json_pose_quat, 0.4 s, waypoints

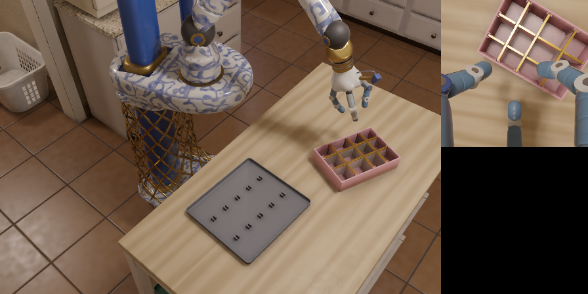R 595 -54 171, 38 -3 -92, -62 -75 -23, 58, tips 0 -37 147, 32 18 147, -32 19 147. Base. Camera 641 -1093 1085, -29 61 -74, 91 40 -2
{"arm": {"position": [0.595, -0.054, 0.171], "rotation": [0.055, -0.916, 0.351, -0.188], "gripper": 0.058, "thumb": [0.000, -0.037, 0.147], "index": [0.032, 0.018, 0.147], "middle": [-0.032, 0.019, 0.147]}, "base": [0.000, 0.000, 0.000]}

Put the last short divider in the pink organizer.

{"arm": {"position": [0.574, -0.052, 0.189], "rotation": [0.066, -0.906, 0.347, -0.233]}}
